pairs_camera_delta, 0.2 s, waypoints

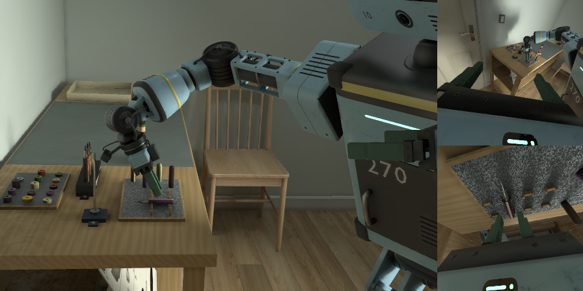R -162 114 1371, 39 86 32, -13 -30 95, 31. L 214 -2 705, -77 0 64, 63 -15 76, 110. Base. Camera 587, 6 -95 -30

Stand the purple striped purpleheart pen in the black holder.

R: position x=-1 y=+15 z=+5 rotation rx=-0.1 ry=-0.1 rz=+0.2 | L: position x=+0 y=+0 z=+0 | base forward=+0 left=+0 turn_left=+0.0
